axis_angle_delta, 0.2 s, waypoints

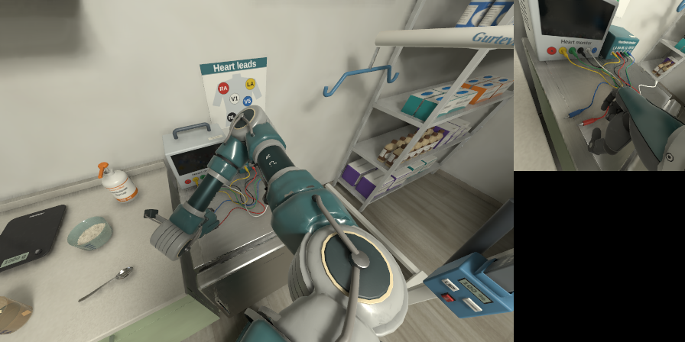R 436 -189 899, 24 2 -97, 14 -99 2, 24, tips 16 20 106, 16 74 108, 6 44 74, -10 41 66, -21 39 60. Base. Head -53 44. Camera 102 -69 1470, 43 -57 -70, -80 -60 0

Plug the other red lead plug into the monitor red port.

position: -1.0 0.7 -0.7; rotation: 0.60 -0.02 0.80 1.7; gripper: 2.4; thumb: 0.0 0.0 0.0; index: 0.0 0.0 0.0; middle: 0.0 0.0 -0.1; ring: 0.0 0.0 0.0; little: 0.0 0.0 0.0
base: 0.0 0.0 0.0
